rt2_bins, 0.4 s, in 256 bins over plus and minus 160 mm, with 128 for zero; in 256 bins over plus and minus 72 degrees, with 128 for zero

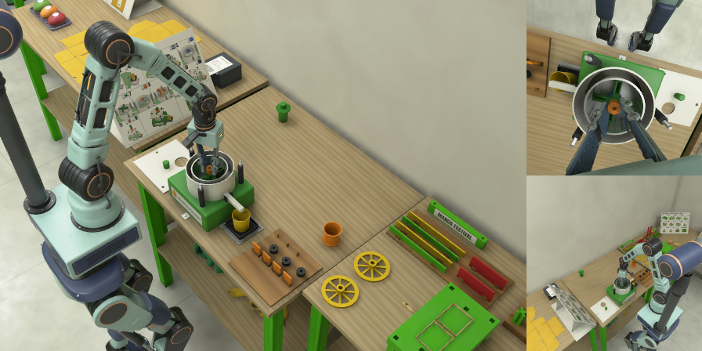R 412 1 941, 1 0 -100, -49 87 0, 24. Base. Camera -288 -1111 2264, 44 53 -72, 77 -64 0

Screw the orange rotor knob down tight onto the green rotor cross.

0 128 128 128 129 128 101 183 128 128 128
